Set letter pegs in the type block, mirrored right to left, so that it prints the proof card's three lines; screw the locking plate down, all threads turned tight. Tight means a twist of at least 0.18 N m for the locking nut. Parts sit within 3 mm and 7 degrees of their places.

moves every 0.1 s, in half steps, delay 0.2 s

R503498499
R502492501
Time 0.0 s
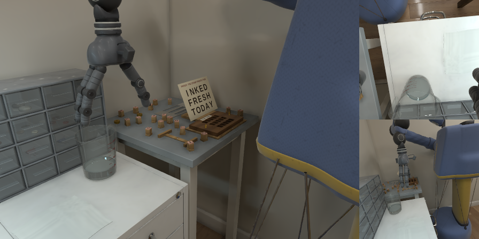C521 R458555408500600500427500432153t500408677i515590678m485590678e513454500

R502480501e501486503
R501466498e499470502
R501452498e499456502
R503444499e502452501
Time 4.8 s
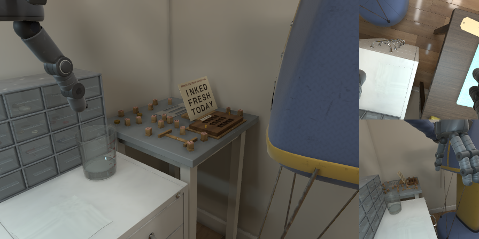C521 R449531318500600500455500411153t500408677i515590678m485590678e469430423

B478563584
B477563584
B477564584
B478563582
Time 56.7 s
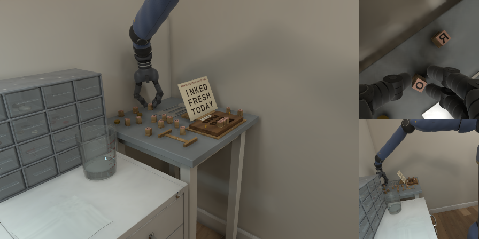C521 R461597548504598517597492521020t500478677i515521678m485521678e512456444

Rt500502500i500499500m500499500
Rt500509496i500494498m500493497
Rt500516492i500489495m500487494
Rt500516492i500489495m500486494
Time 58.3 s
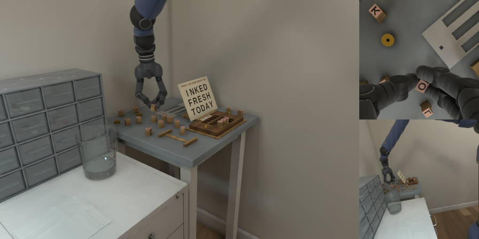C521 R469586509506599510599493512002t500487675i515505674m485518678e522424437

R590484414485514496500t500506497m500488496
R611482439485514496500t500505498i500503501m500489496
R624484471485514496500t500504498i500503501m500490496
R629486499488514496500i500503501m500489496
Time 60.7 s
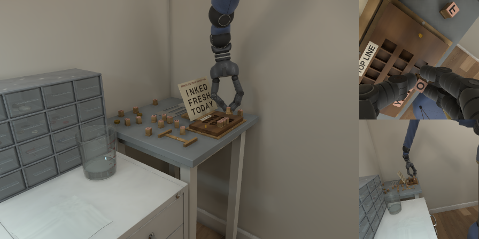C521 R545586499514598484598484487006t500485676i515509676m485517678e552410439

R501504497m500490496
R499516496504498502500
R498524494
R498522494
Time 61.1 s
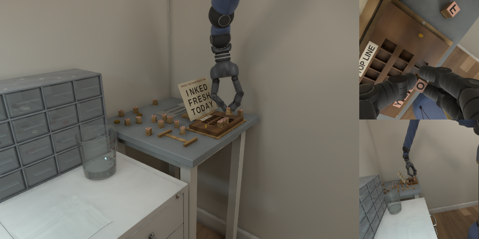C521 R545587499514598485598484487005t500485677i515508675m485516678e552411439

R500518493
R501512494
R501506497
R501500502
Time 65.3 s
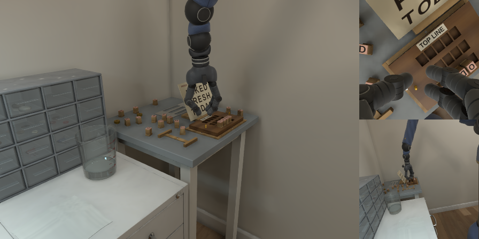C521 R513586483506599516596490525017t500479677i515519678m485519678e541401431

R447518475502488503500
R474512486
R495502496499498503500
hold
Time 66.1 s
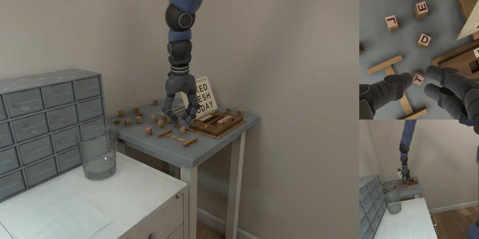C521 R498589476501598518591492540017t500479677i515519678m485519678e536404431

hold
hold
R504496499
hold
hold
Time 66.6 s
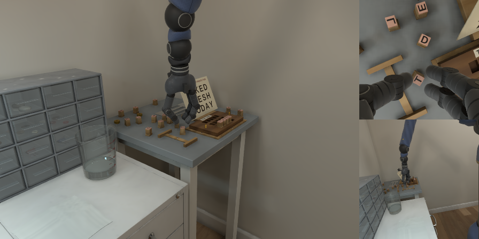C521 R498590476501598518591492540017t500479677i515519678m485519678e536404431

hold
R500514500t500498500i500502500m500502500
R500532500
R500536500
R501526497
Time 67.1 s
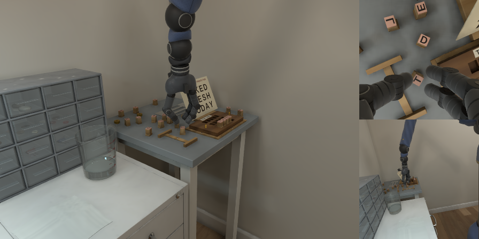C521 R498591477501598518591492540018t500479677i515519678m485519678e536405432

R502512496
hold
hold
hold
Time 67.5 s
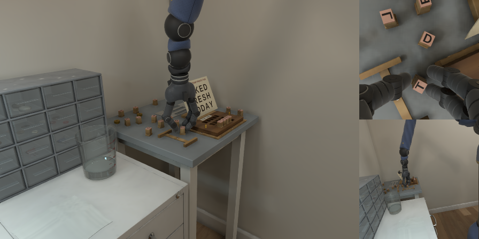C521 R498597477501598517591492540021t500477677i515521678m485521678e534410434

Rt500505500i500496500m500495500
Rt500506500i500495500
Rt500506500i500495500m500495500
Rt500502500i500499500m500499500
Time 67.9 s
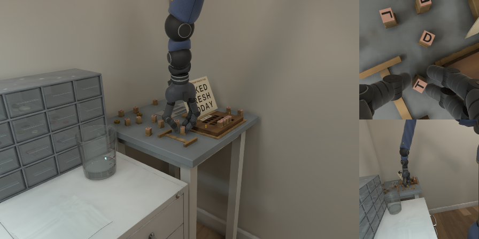C521 R498597477501598518591492540019t500478677i515520678m485520678e534410434

R502496499t500509496i500494498m500493497
Rt500516492i500489495m500487494
Rt500517492i500488495m500485494
R502490499t500514494m500484494
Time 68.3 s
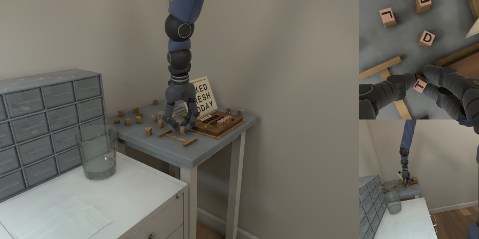C521 R498597477501598518591492540010t500484677i515515678m485517678e534410434

R504482499m500482493e509500503
R517468508498502501500t500511495i500499500
R535458517496506501500t500510496
R565452534490516499500i500501501m500483494
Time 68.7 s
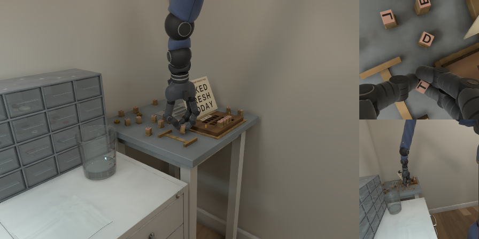C521 R498595477501598518591492540001t500488675i515504673m485518678e535409434

R591456548486528497500t500509497m500484494
R605462558481538496500t500508497i500502501m500486495
R608470558478542493500t500507497i500502501m500487495
R609474560477544491500t500506497i500503501m500488496
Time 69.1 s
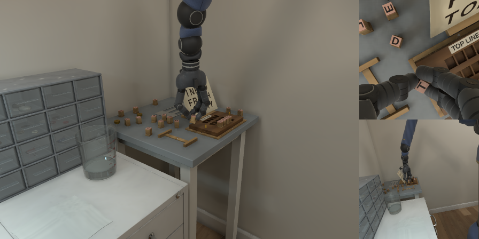C521 R511587483503599511595494530002t500487675i515504674m485518678e543402432

R605480558478542488500t500505498i500503501e531536530
R599488552482536488500e524544532
R590500546488528489500m500487496e514548532
R564514532493516493500m500487495e504550531
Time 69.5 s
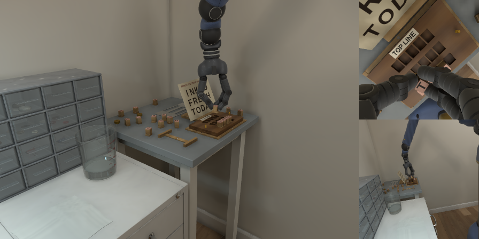C521 R534582496510599493600490500004t500487676i515507675m485518678e551404435

R538522518497508495500t500507497
R517516508
hold
R501496497
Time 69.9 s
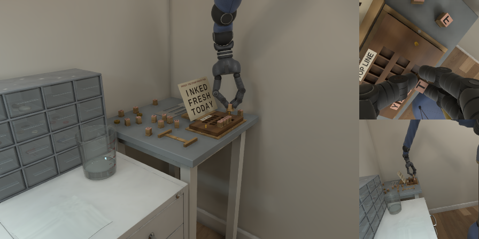C521 R548585503513598484598485487004t500486676i515508675m485517678e555411440

hold
hold
hold
R499498498
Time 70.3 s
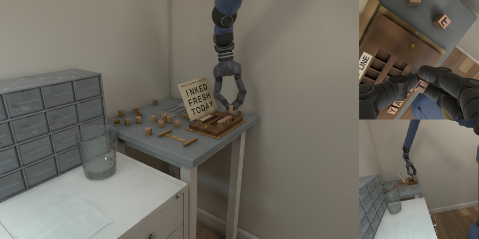C521 R549586503514598484598484487004t500486676i515508675m485517678e555412441

Rt500506498
hold
R499496498
hold
hold
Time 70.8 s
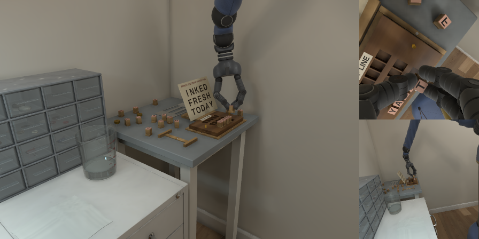C521 R549586504514598484598484487005t500486676i515508675m485517678e554412441

R499512496
R498526494500498500500t500506498m500488496
R497528492
R497522492
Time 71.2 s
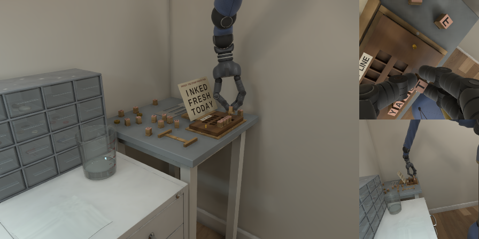C521 R548588503514598484598484487005t500486676i515508675m485517678e554413441

R498514494500500500500t500506498i500501501m500489496
R499508496t500505498m500490496
R502502499i500502501
R501500502t500504498m500491496
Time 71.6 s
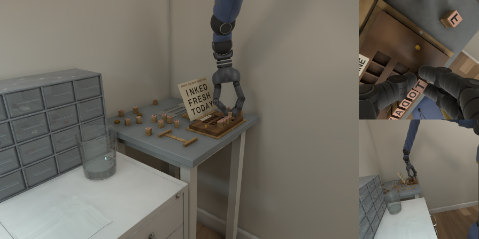C521 R548593502514598484598484488005t500485677i515509676m485516678e553417443

R499498503m500491497
R498498501502500499500
R499498496509500499500t500507498i500499500m500490497
R499498491517500496500t500508497m500489496
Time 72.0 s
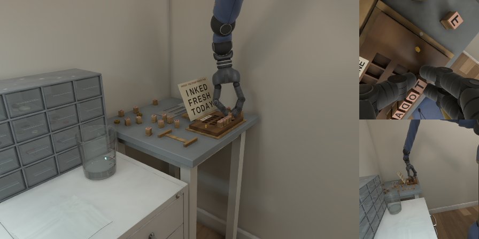C521 R548593503514598484598484488006t500484677i515510676m485516678e553418443

R498498489521500496500i500498499
R498498489521498496500
R499498488521498496500t500506498i500501500m500490497
R501498490521500498500
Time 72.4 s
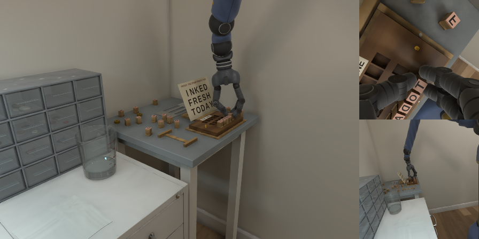C521 R548594502517599495598483486005t500485677i515509676m485516678e551415441

R500498493514500500500
Rt500505498m500491496
hold
Rm500491497
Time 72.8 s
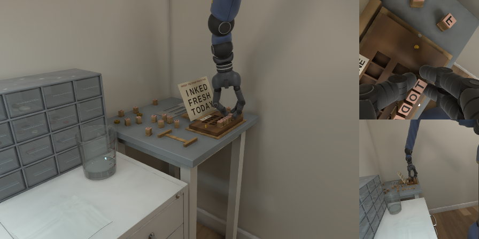C521 R548594501518598507597484484006t500485677i515510676m485516679e550411439

Rt500504499m500494498
Rt500501499m500498499
Rt500499500i500501500m500501500
Rt500498500i500502500m500502500
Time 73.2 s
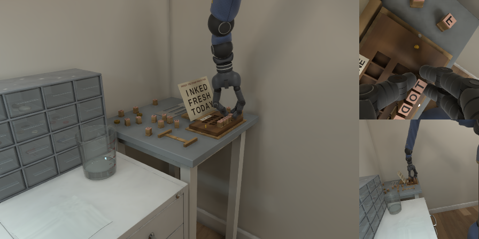C521 R548594501518598507597483484006t500484677i515510676m485516678e550411439

Rt500497500i500504500m500503500
Rt500497500i500504500m500503500
Rt500497500
Ri500504501m500500499
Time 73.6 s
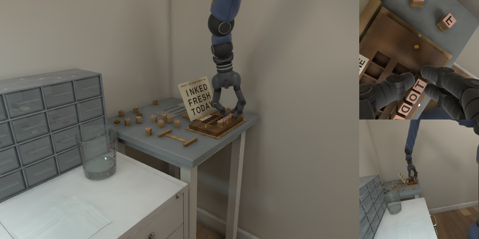C521 R548594501518598507597483484012t500481677i515512676m485519678e550411439

Ri500504502m500499500
Ri500504502m500499500
hold
R499492498
R499488498
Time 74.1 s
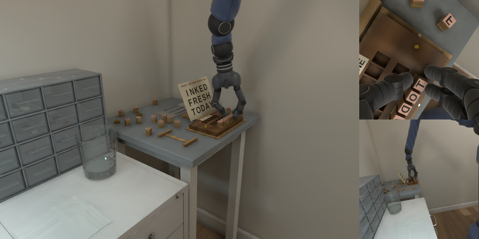C521 R548594501518598507597483484017t500479677i515518678m485520678e550411439

R501478497i500501500
R501470497e505494497
R499454498500504500500e511482491
R496438501501508502500e514472486
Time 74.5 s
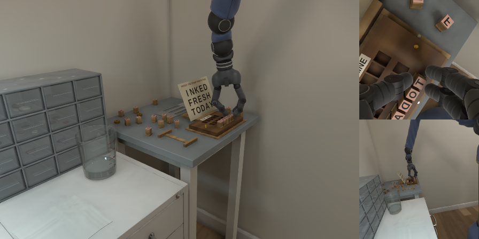C521 R548590501518598507597483484018t500479677i515519678m485519678e551408438

R489410509506520506500e527456475
R479394516507534510500e541450471
R461394528509546513500e545462477
R448404541508552516500
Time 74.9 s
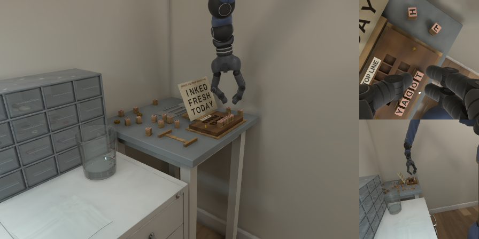C521 R546576503516598508596487473018t500479677i515519678m485519678e555400433

R432426552508556516500
R424446560507560517500
R418464564508564519500
R417476567506564520500
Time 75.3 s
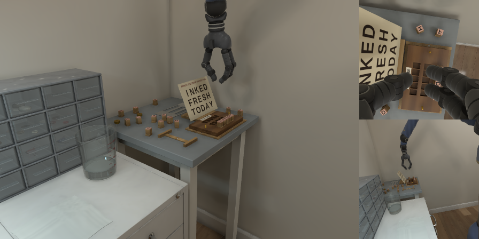C521 R534558512508599509579499438018t500479677i515519678m485519678e565393429

R418488564506564520500
R416496565504566521500
R417506562503566522500
R419510563503566522500
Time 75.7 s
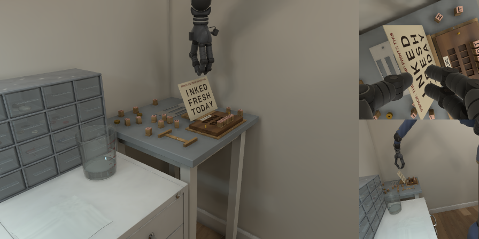C521 R516554527499599511540510409018t500479677i515519678m485519678e570401435

R419514563501566523500
R419518563498566523500
R419524563498564523500
R418530564498562523500
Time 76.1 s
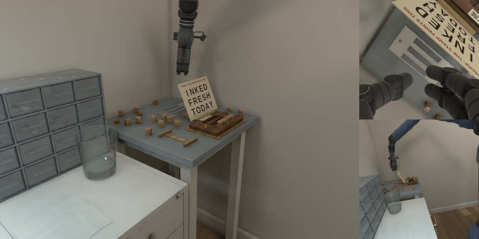C521 R498556541489599513490511401018t500479677i515519678m485519678e570418445

R419538563495560522500
R420546560493558522500
R423560558493556522500
R433572554494552520500
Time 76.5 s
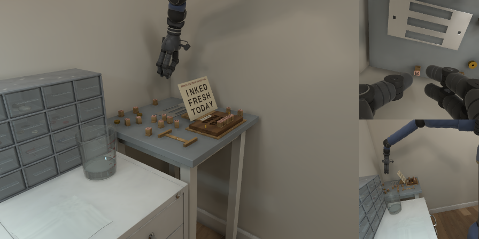C521 R481564555480597515445501416018t500479677i515519678m485519678e563438453

R450578540497542517500
R464578526497532514500
R480566513498520508500e450570500
R493550504501512504500
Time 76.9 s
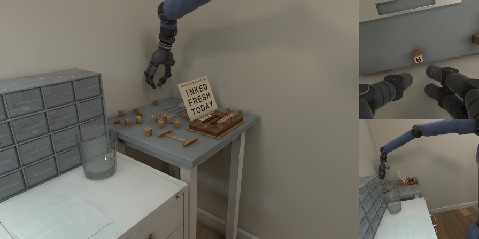C521 R466582567472594517419486443018t500479677i515519678m485519678e547466456

R503528498
hold
hold
hold
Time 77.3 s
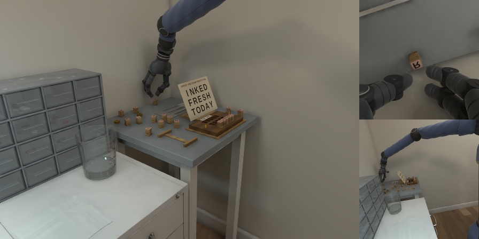C521 R465589568471594518416484448018t500479677i515519678m485519678e544470456

R504516495t500498500i500502500m500502500
R504532495
R504534495m500501500
R505524497
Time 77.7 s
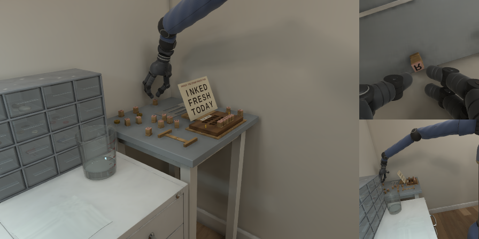C521 R465593567471594518417484447021t500478677i515520678m485521678e544472456

R507510496
hold
hold
hold
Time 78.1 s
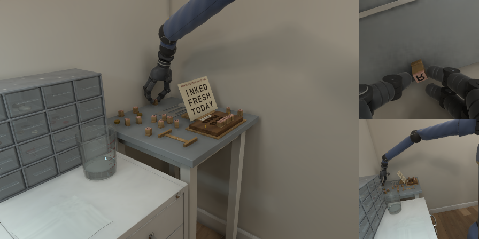C521 R465597568471594518417484447021t500477677i515521678m485521678e543474456

Rt500505500i500496500m500495500
Rt500506500i500495500m500494500
Rt500506500m500494500
Rt500504500i500495500
Rt500508496i500494497m500494497
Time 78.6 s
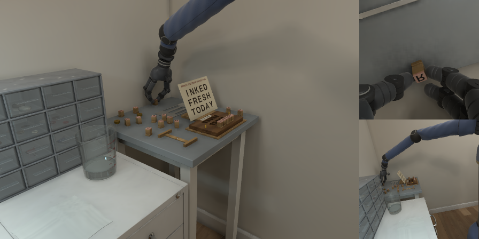C521 R465597568471594518417484447015t500481677i515518678m485517678e543474456

Rt500515493i500488495m500489495
Rt500515492i500487494
R502490496t500513495i500485495m500493498
R503480493i500483494m500497499
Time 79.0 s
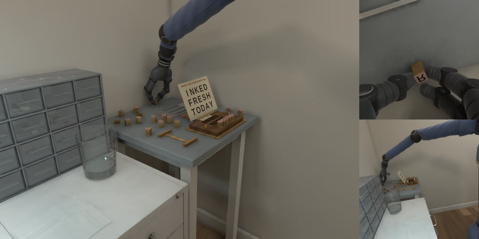C521 R465597568471594518417484447006t500486676i515518678m485510676e543474456

R513460487500502500500m500498499
R525442476497502499500t500510496i500484494m500499500
R547422459494504499500t500508497i500485495m500501501
R565412443490504499500t500507497i500486495m500502501
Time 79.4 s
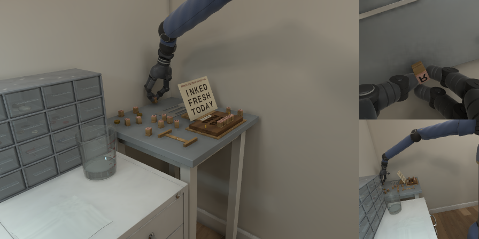C521 R466593567471594518416485448001t500488675i515519679m485503674e546471457

R577408432486506500500t500506498i500487496m500502501
R581414427483506499500t500505498i500488496m500503501
R585420425482506498500t500504498i500489496
R585424425481508496500t500504498m500503501
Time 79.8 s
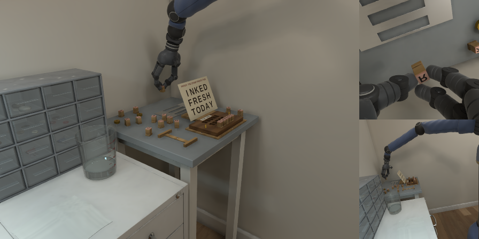C521 R478575557472595515414483451002t500487676i515519679m485505674e566453457

R584424423479508497500t500504499
R587426421479508497500i500488496m500501501
R590432419481508496500t500507498i500487496m500499500e573460476
R592440415483506497500i500488496
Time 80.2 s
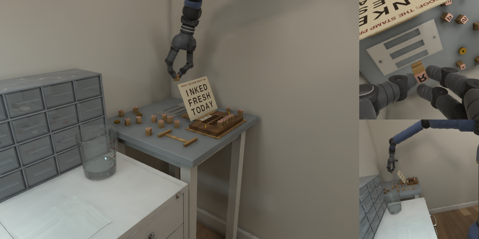C521 R496559541474596506412479458005t500486676i515518678m485508675e587437452

R596458413483504497500t500507497i500490497
R599480411486504497500t500505498i500491497m500501500
R592520415t500504499i500492497m500502501
R584560423t500503499m500503501
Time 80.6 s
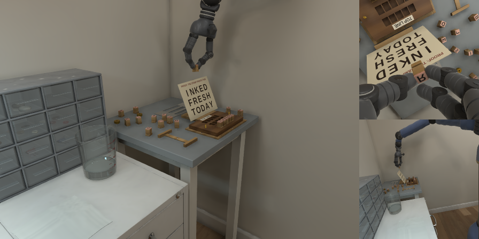C521 R519546521476597496409477466005t500485677i515518679m485507676e614425441

R564596441t500502499i500493497
R541616461i500494498m500502501
R522620476
R512610485t500505498i500493498m500499500
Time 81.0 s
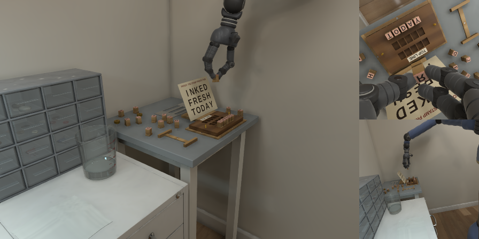C521 R534558508477597495409476467007t500484677i515517678m485509676e627429438

R506582491t500506498i500492497
R504560492
R502528496t500505498
R501508497i500493498
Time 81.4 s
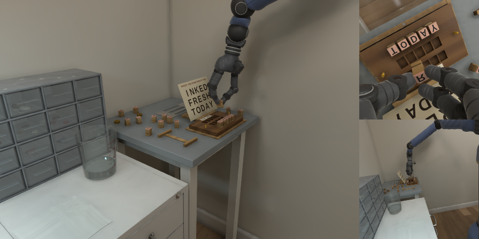C521 R537583505477597493409476467007t500484677i515517678m485509677e628443443

Rt500504499m500501500
hold
R499498498
R501508497502496499500t500503499
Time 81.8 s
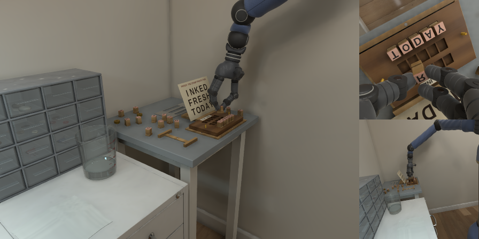C521 R538586504477597494409476467007t500485677i515518678m485509677e628444443

R499518496503492498500i500494498m500501500
R500520493
R500520493i500495498
R501514494
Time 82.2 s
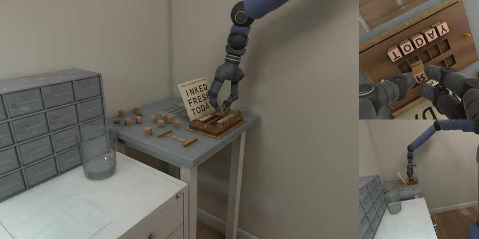C521 R538589504478597494410477464008t500484677i515517678m485510677e627445444

R501508497i500494498
R500502500t500504498i500493497
hold
R498498501m500499500
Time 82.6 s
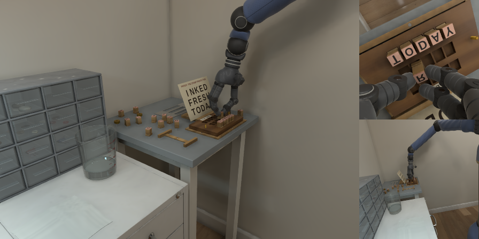C521 R538592504478597494410477464008t500484677i515518678m485511677e627447444

R498498501501500502500t500506498i500492498m500498500
R499498496508500504500t500508497i500490497m500496499
R502498492514500507500t500509497
R502498489518500510500t500507497m500499499
